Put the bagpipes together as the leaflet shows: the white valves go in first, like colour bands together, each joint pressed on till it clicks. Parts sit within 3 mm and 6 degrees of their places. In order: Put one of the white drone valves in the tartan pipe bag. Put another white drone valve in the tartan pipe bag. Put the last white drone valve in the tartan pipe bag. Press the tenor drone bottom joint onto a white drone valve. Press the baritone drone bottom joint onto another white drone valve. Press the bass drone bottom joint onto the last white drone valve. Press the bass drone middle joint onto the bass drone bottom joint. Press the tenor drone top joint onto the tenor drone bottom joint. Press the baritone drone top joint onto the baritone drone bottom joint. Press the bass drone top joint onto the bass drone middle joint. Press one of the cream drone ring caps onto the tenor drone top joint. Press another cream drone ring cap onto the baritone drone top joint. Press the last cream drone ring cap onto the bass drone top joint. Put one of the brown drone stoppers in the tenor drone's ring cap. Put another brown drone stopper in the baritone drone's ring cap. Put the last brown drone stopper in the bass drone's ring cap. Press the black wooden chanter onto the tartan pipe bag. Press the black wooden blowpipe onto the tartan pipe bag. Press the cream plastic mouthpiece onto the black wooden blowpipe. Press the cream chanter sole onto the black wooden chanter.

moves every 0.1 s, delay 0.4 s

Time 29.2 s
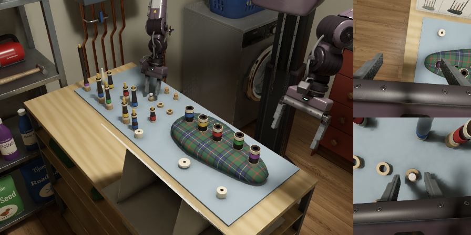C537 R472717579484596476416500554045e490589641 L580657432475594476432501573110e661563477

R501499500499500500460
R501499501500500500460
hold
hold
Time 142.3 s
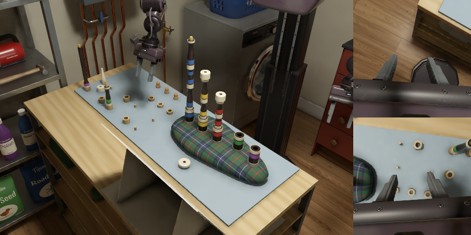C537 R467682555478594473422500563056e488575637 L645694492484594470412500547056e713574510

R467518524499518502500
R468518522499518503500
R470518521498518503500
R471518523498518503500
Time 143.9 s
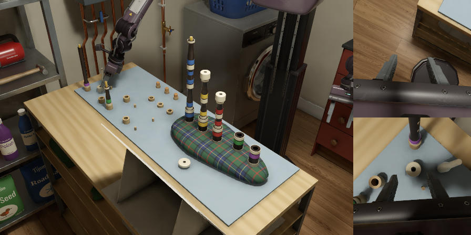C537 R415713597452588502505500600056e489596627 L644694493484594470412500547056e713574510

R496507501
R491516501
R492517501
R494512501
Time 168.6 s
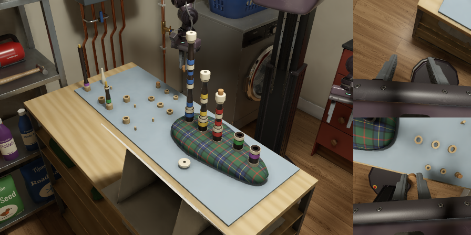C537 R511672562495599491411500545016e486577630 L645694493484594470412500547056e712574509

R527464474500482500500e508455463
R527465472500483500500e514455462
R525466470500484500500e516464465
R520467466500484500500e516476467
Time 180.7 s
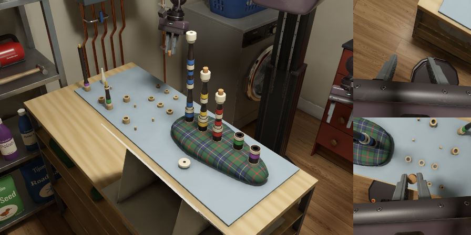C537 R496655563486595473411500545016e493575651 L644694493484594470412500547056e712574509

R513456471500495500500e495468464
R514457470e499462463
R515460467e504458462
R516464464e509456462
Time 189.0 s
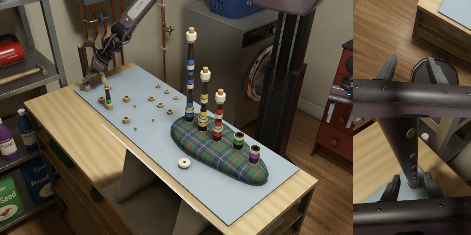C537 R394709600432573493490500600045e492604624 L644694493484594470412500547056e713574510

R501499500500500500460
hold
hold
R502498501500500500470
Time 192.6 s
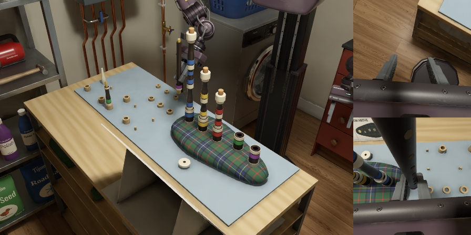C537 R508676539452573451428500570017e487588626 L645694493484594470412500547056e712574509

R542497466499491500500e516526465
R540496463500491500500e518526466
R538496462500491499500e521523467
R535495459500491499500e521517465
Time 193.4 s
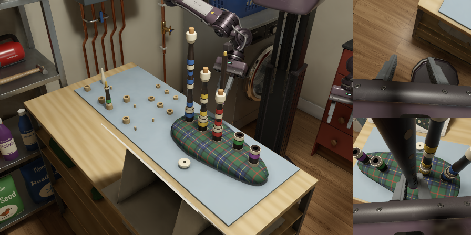C537 R545674507468573440412500547017e500610596 L645694493484594470412500547056e712574509

R521494452499494500500e524493464
R519495451499494500500e525491466
R516499454499494500500e526491469
R513503460499495500500e526491473
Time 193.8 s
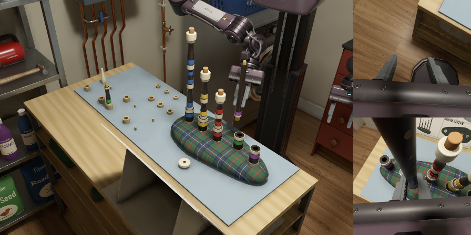C537 R556672486475573437407500537017e510612580 L645694493484594470412500547056e712574509

R509507470499496500500
R504510483
R500509494
R499504500
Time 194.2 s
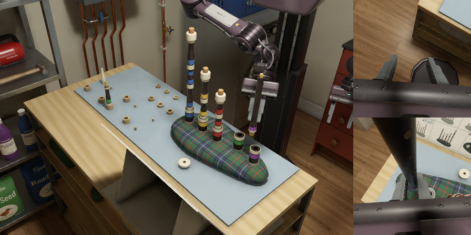C537 R564672465480573435404500529017e521608566 L645694492484594470412500547056e712574509

hold
hold
hold
hold
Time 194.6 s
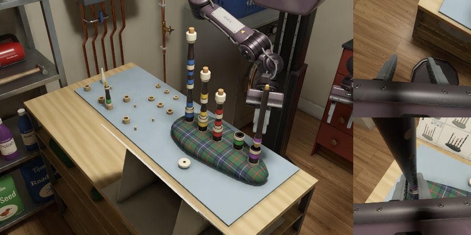C537 R565676460481573434404500527017e525608563 L645694493484594470412500547056e712573509

hold
R498499502
hold
R499498502
hold
R500499502
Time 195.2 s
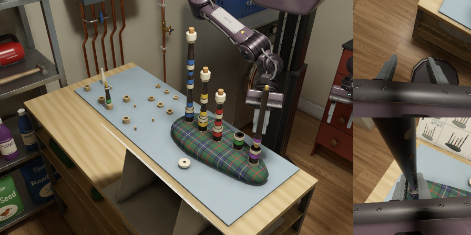C537 R565676460481573434404500527017e525608563 L645694493484594470412500547056e712573509

hold
R500501503
R500503504
R500504504
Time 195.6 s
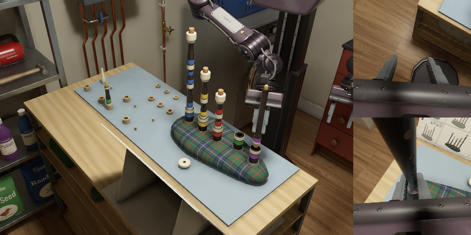C537 R565676460481573434404500527017e524608563 L645694493484594470412500547056e712573509

R500504503
R500505502
R501505501
R500504501
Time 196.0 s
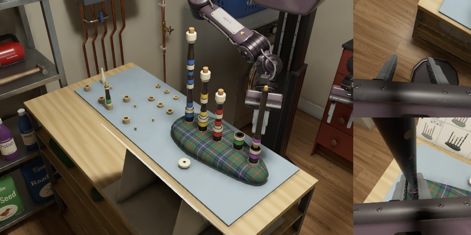C537 R565678461481573434404500527017e524608564 L645694493484594470412500547056e712573509

R500504502
R500504502
R500504502
R500504502
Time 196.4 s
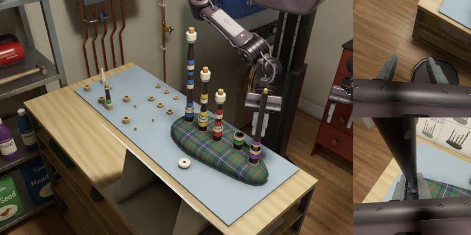C537 R565680461481573434404500528017e525609564 L645694493484594470412500547056e712573509

R500505502
R500505502
R500504502
R500505502
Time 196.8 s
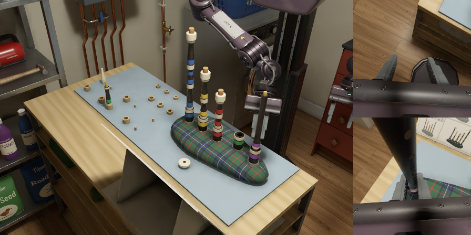C537 R565682461481573434404500527017e526610564 L645694493484594470412500547056e712573509

hold
hold
R500505502501499500500
hold
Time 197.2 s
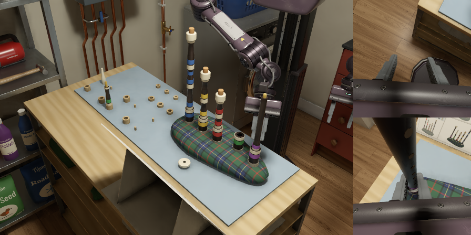C537 R565684461481573434404500528017e527610564 L645694493484594470412500547056e712573509

hold
R500502503
R500500503500500500528
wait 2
R500499502
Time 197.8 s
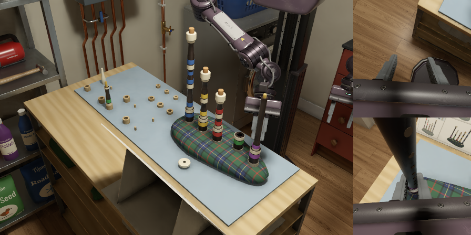C537 R565684460481573434404500527017e527610564 L645694493484594470412500547056e712574509

hold
hold
R500499503e500497498
R500497513e493497502
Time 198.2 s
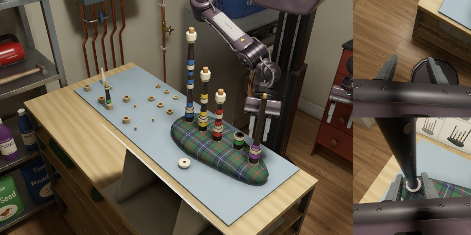C537 R565684461481573434404500527045e526610564 L645694493484594470412500547056e712573509

R500495524
R496495538502501499500
R491498548503502499500
R485501553504503499500e474505528
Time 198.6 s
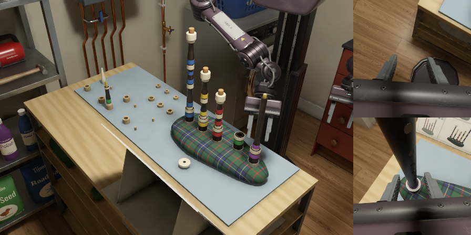C537 R565683463481573434404500527045e525610564 L645694492484594470412500547056e712574509

R480504553505504499500e475505530
R477505551505505498500e477505533
R474506550506505498500e479506536
R470505548507506498500e481504537
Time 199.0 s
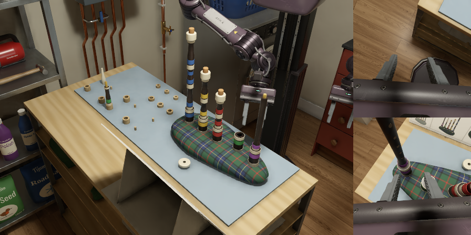C537 R562682482481576437405500530045e514612575 L645694493484594470412500547056e712574509

R467505546507506498500e482501537
R464504543507506497500e483497537
R461504541507506497500e484494537
R458502539507507497500e485490535
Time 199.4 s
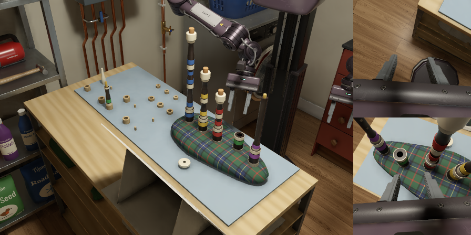C537 R551685503479581446407500537045e504613591 L645694493484594470412500547056e712573509

R457501536507507497500e486487533
R455500533507506496500e488485531
R454500531507506496500e489483529
R453499530507507496500
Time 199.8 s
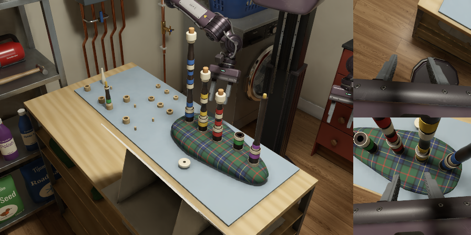C537 R534686521478587456411500545045e496610608 L645694493484594470412500547056e712573509

R453498529507507496500
R452498527506506496500
R452498526506505496500
R451497525506505496500
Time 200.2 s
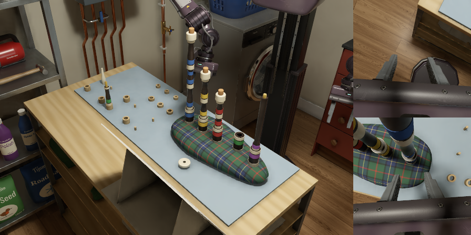C537 R515686535480592468416500554045e491603622 L645694493484594470412500547056e712574509

R451497523505505497500
R451497521504505497500e498487509
R450497521504504497500
R450498519503503498500
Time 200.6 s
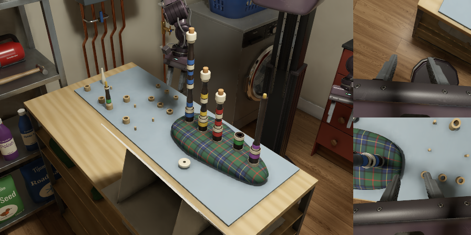C537 R493685546484596478421500561045e490597632 L645694493484594470412500547056e712574509

R450498517
R449498515
R448499514500500500500
R448499513
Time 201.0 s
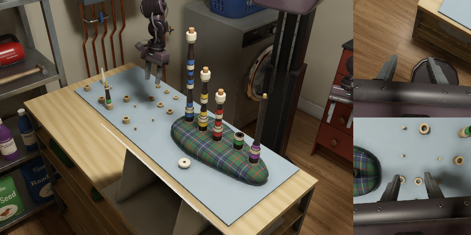C537 R471684555487598485424500566045e490592635 L645694493484594470412500547056e712573509

R449500511
R454502509
R461503507
R472504505
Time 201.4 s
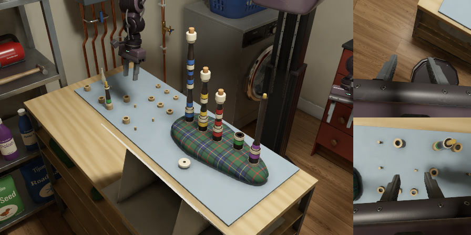C537 R448684561487598485425501566045e489591634 L645694493484594470412500547056e712573509

R483505503
R493503502
R499500501
hold
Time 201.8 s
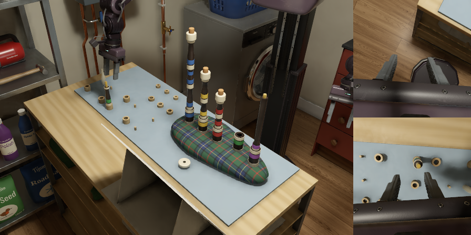C537 R430686564488598485425501566045e488593625 L644694493484594470412500547056e712573509

hold
hold
hold
R502500500
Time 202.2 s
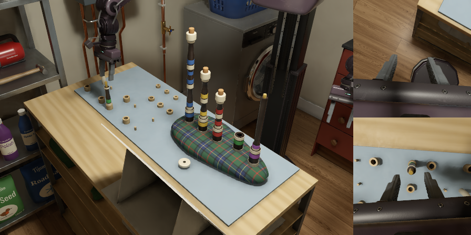C537 R428687564487598485425500566045e488593623 L644694493484594470412500547056e712573509

hold
R502499500
hold
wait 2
R500508500
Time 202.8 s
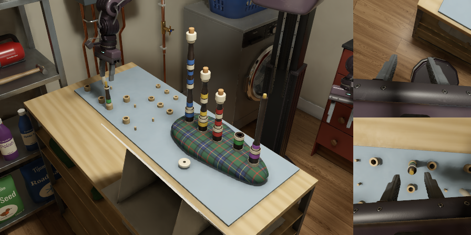C537 R429687564487598485425500566045e488594623 L644694493484594470412500547056e712573509

R499517499500501500500
R498523497
R498525497
R498520498
R500512499
